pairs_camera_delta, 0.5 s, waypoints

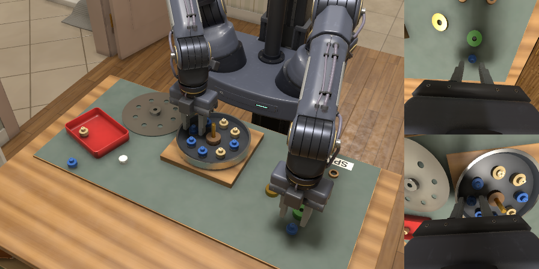R -20 -19 1131, 1 73 69, 87 33 -36, 35. L 191 168 914, 1 72 69, 86 35 -38, 35. Base. Camera 822, -1 -73 -69

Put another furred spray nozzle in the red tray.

R: position x=+10 y=-30 z=-48 rotation rx=+0.1 ry=+0.2 rz=-0.2 | L: position x=+0 y=+0 z=+0 | base forward=+0 left=+0 turn_left=+0.0
